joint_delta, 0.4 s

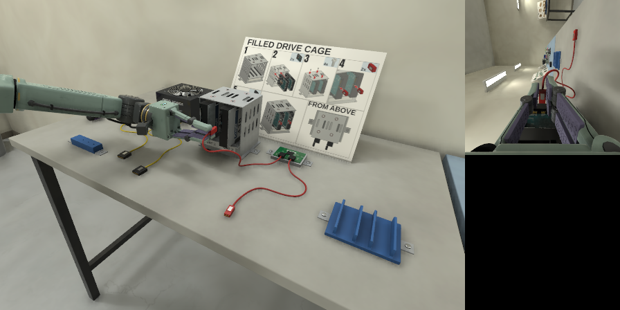R joints -67 99 109 98 -14 69 -160, 687 -58 98, -11 -99 0, -1 0 -100, 12. Torso joints 571. Base. Camera 202 -330 368, 80 32 -51, 40 -92 4

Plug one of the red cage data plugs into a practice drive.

R521493503470500505494496
